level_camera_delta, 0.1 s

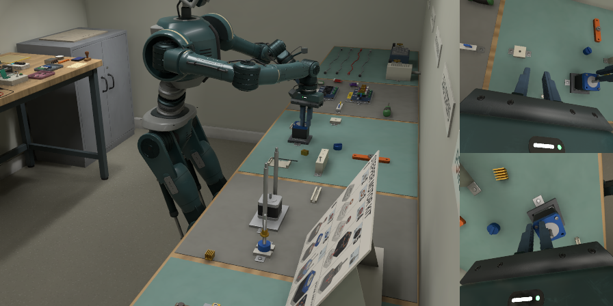R 282 634 1752, 0 100 0, -84 0 54, 13. L 318 565 1972, 61 74 -28, -42 0 -91, 26. Base. Camera 714, 0 40 92, 100 0 0

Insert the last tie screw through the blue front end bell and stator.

R500496500500489500505
